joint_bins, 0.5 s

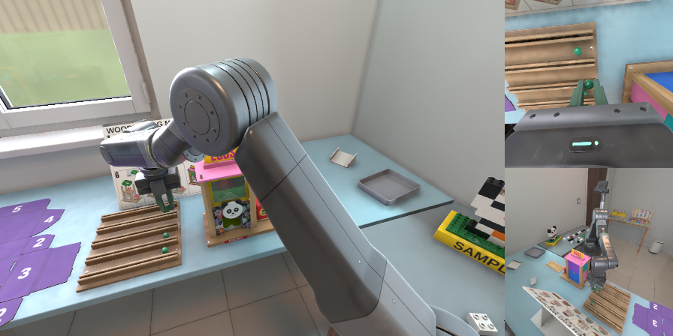R joints -39 52 55 0 73 40, 595 354 842, 0 0 -100, -1 -100 0, 17. Torso joints 330. Base. Camera 21 242 1303, 81 -22 -54, -29 -96 -3

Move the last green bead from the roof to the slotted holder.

124 145 128 128 112 134 64 128 128 128 128
